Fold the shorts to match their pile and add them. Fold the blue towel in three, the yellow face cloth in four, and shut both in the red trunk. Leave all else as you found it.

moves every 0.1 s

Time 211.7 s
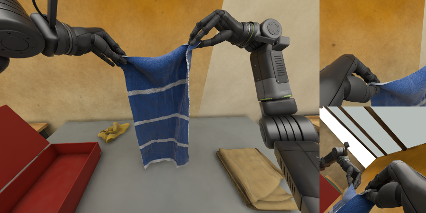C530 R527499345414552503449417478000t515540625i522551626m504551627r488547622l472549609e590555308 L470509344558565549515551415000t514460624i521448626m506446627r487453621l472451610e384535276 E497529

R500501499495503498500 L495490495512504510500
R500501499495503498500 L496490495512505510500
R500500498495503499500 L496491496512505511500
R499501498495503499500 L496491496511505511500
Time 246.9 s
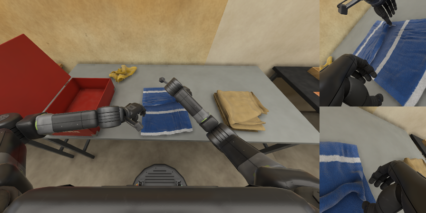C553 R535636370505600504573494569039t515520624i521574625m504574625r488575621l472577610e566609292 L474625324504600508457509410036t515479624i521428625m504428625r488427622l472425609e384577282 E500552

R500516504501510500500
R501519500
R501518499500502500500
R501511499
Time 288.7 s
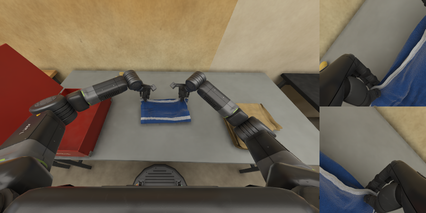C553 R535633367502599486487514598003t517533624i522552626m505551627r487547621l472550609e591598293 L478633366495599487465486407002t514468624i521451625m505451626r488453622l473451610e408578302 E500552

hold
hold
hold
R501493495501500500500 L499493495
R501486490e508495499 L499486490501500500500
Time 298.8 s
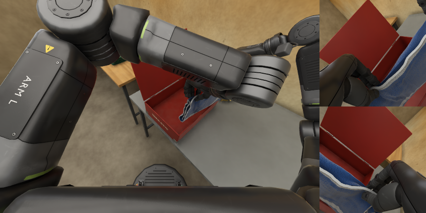C553 R580575356494600506430491571001t523535624i522554627m505548626r487547621l472550609e620575280 L535575320495598517528517406002t511468624i521452625m503450627r487451623l473451610e468517305 E500552

hold
hold
hold
hold
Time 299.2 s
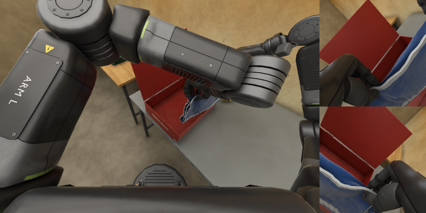C553 R580575356494600506430491571001t523535624i522554627m505548626r487547621l472550609e620575280 L535575320495598517528517406002t511468624i521452625m503450627r487451623l473451610e468517305 E500552

hold
hold
hold
hold
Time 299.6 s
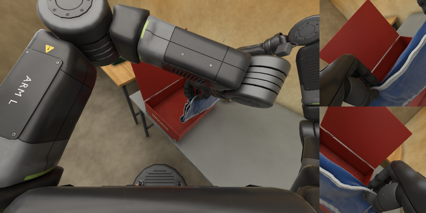C553 R580575356494600506430491571001t523535624i522554627m505548626r487547621l472550609e620575280 L535575320495598517528517406002t511468624i521452625m503450627r487451623l473451610e468517305 E500552

hold
hold
hold
hold
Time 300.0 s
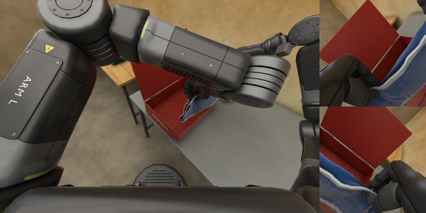C553 R580575356494600506430491571001t523535624i522554627m505548626r487547621l472550609e620575280 L535575320495598517528517406002t511468624i521452625m503450627r487451623l473451610e468517305 E500552

hold
R496495501500499500500 L497495499500499500500
R493491503500498500500 L495491499500498500500
R489489505500498500500 L492489500500497500500e497492497
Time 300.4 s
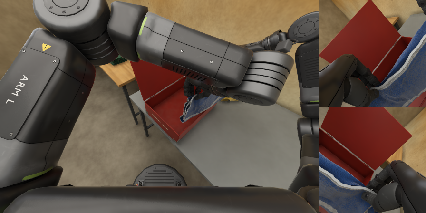C553 R578573357493600506429491570001t523535624i522554627m505548626r487547621l472550609e619574282 L534573320494598516530517406002t510468624i521452625m503450627r487451623l473451610e468517305 E500552

R487489507500497500500 L490490501500497500500e495489496
R486491508500497499500 L489492503500497499500e495491497
R487495508500497499500 L489495505500497499500e492497501
R486500510 L487499508499498499500e490502504
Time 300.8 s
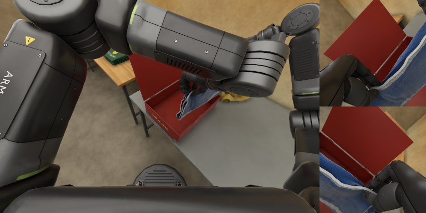C553 R573570361494600505426492567001t524535624i522554627m505548626r487547621l472550609e615572288 L530570323495599516534517407002t510468624i521452625m503450627r487451623l473451610e465513305 E500552

R485502512500499499500 L485503510497499500500e486504506
R486505511499500498500 L485506510497500499500
R488506508499500498500 L487507509497500499500
R493508504499500498500 L492508504497500499500
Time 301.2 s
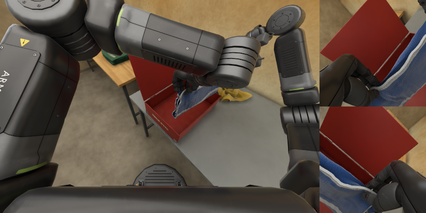C553 R568573365496600504426495567001t524535624i522554627m505548626r487547621l472550609e611572292 L525573327496599512534512407002t510468624i521452625m503450627r487451623l473451610e459515307 E500552

R497509500 L497509500
R499511498499500499500 L499511498498500499500
R500512498 L499513497498500499500t510457478
R499514498499500499500 L498514498498500499500
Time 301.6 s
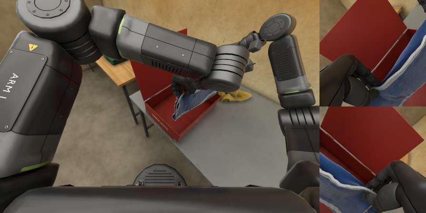C553 R568579365497600502426496567001t524535624i522554627m505548626r487547621l472550609e611574291 L525579327497600509534509407002t510468624i521452625m503450627r487451623l473451610e457519309 E500552

R499515498 L498516498498500499500
R500516498499500499500 L499517497498500499500
R501517497499500498500 L500518496498500499500
R501517496 L501518496498500500500e504516505
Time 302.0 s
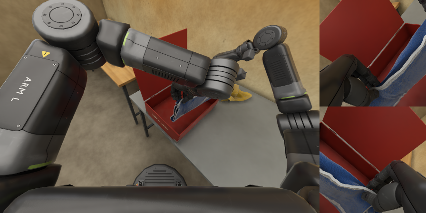C553 R568586364499600501426499567001t524535624i522554627m505548626r487547621l472550609e612578289 L525586326498600506535506406002t510468624i521452625m503450627r487451623l473451610e458523310 E500552

R502517496 L501517496498500500500
R502514496 L501514496498500499500
R501510497499500499500 L501511496e501514504
R500504498 L500506496
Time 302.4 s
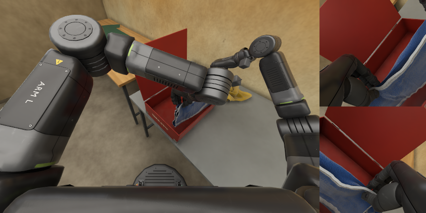C553 R569592363500600500426500567001t524535624i522554627m505548626r487547621l472550609e613580286 L526592325499600504535504406002t510468624i521452625m503450627r487451623l473451610e458529312 E500552

hold
L499499498
hold
hold
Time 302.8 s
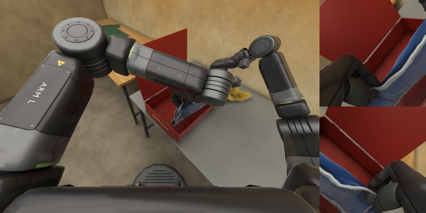C553 R569592363500600500426500567001t524535624i522554627m505548626r487547621l472550609e613580286 L526592325499600504535504406002t510468624i521452625m503450627r487451623l473451610e459530312 E500552

hold
hold
R499498499
hold
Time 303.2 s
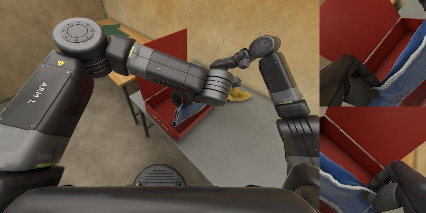C553 R569592363500600500426500567001t524535624i522554627m505548626r487547621l472550609e613580286 L526592325499600504535504406002t510468624i521452625m503450627r487451623l473451610e459530312 E500552

hold
hold
hold
hold
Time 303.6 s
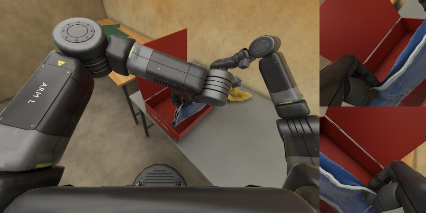C553 R569592363500600500426500567001t524535624i522554627m505548626r487547621l472550609e613580286 L526592325499600504535504406002t510468624i521452625m503450627r487451623l473451610e459530312 E500552

hold
hold
hold
hold
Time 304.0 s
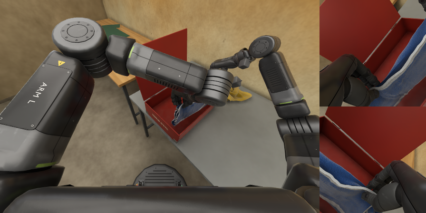C553 R569592363500600500426500567001t524535624i522554627m505548626r487547621l472550609e613580286 L526592325499600504535504406002t510468624i521452625m503450627r487451623l473451610e459530312 E500552

hold
hold
hold
hold
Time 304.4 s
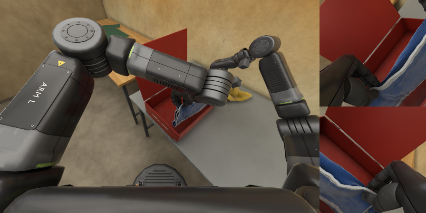C553 R569592363500600500426500567001t524535624i522554627m505548626r487547621l472550609e613580286 L526592325499600504535504406002t510468624i521452625m503450627r487451623l473451610e459530312 E500552

hold
hold
hold
hold
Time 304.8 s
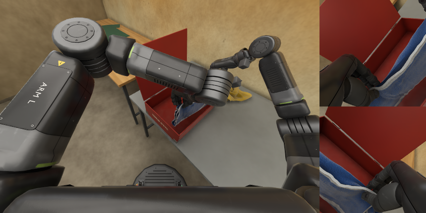C553 R569592363500600500426500567001t524535624i522554627m505548626r487547621l472550609e613580286 L526592325499600504535504406002t510468624i521452625m503450627r487451623l473451610e459530312 E500552

hold
hold
hold
hold
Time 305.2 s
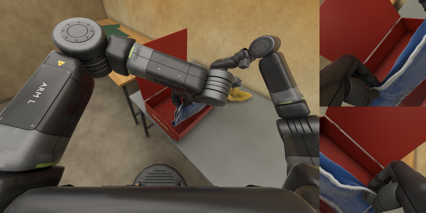C553 R569592363500600500426500567001t524535624i522554627m505548626r487547621l472550609e613580286 L526592325499600504535504406002t510468624i521452625m503450627r487451623l473451610e459530312 E500552

hold
hold
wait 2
R499502499 L502503495499500500500
R499507499 L505508492
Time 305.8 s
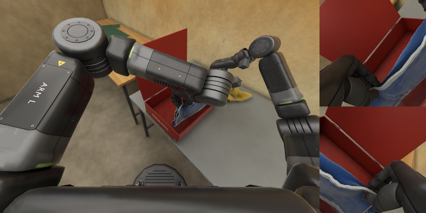C553 R569593363500600500426500567001t524535624i522554627m505548626r487547621l472550609e613581286 L527593324499600503535504406002t510468624i521452625m503450627r487451623l473451610e459530312 E500552

R499512499499499499500 L507513489499499500500e510517502
R499515499499498498500 L507515489499499499500e510524503
R499516500 L506516491498499499500e510522503
R499515500499499499500 L504516494
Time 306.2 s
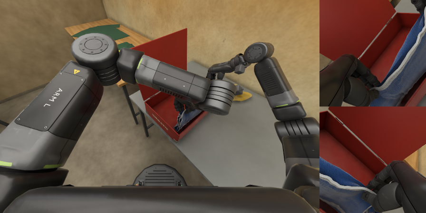C553 R569599363502600499424502565001t524535624i522554627m505548626r487547621l472550609e613583285 L530599321500600501536502407002t510468624i521452625m503450627r487451623l473451610e463538313 E500552

R499515500499499499500 L501516496498499499500
R498514501499499498500 L499515498497499499500e500518502
R496515503499500498500 L495515503497500499500e493524504
R494514506499501498500 L492515507497501498500e489521504
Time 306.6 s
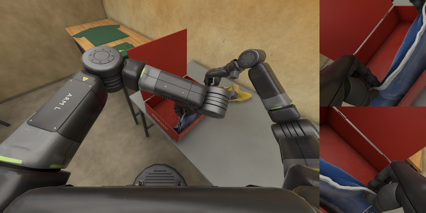C553 R568606364503600497424504565001t524535624i522554627m505548626r487547621l472550609e611585285 L530606321501600498537498407002t510468624i521452625m503450627r487451623l473451610e462545314 E500552

R493515507498501498500 L489517509496501498500e485517504
R492513509498501498500 L488514511496501498500e485518503
R492514509499501498500 L488515510496501499500e483522503
R492513508499501498500 L489514510497500499500e485518502
